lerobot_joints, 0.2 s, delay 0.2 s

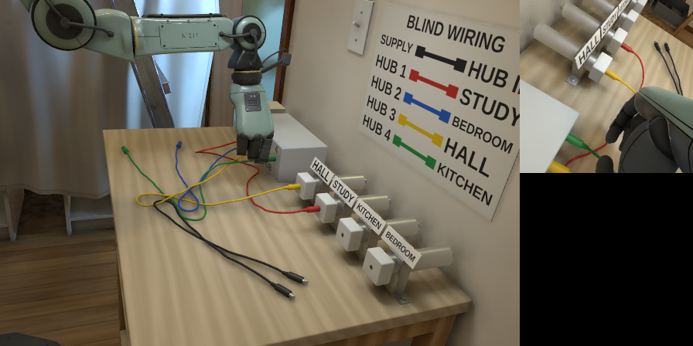R joints -3 24 70 -13 -91 98, 657 7 913, 10 40 -91, -4 -91 -41, 9, tips 22 36 129, 23 77 130, 8 52 88, -14 49 78. Torso joints 827. Base. Camera 314 -866 1315, 35 83 -44, 94 -34 11
{"j1.pos": -3.0, "j2.pos": 23.7, "j3.pos": 70.3, "j4.pos": -13.2, "j5.pos": -91.2, "j6.pos": 97.6, "grip.pos": 8, "thumb_x.pos": 21.6, "thumb_y.pos": 36.1, "thumb_z.pos": 128.7, "index_x.pos": 23.4, "index_y.pos": 76.7, "index_z.pos": 130.5, "middle_x.pos": 7.6, "middle_y.pos": 52.3, "middle_z.pos": 87.7, "ring_x.pos": -13.7, "ring_y.pos": 48.7, "ring_z.pos": 78.0, "t1.pos": 827.1, "forward.pos": 0.0, "left.pos": 0.0, "turn_left.pos": 0.0}

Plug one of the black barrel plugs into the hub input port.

{"j1.pos": -3.1, "j2.pos": 21.7, "j3.pos": 73.6, "j4.pos": -13.3, "j5.pos": -91.9, "j6.pos": 97.9, "grip.pos": 8, "thumb_x.pos": 21.7, "thumb_y.pos": 36.2, "thumb_z.pos": 128.7, "index_x.pos": 23.9, "index_y.pos": 76.8, "index_z.pos": 130.5, "middle_x.pos": 7.6, "middle_y.pos": 52.4, "middle_z.pos": 88.9, "ring_x.pos": -13.7, "ring_y.pos": 48.7, "ring_z.pos": 79.1, "t1.pos": 827.1, "forward.pos": 0.1, "left.pos": 0.0, "turn_left.pos": 0.0}
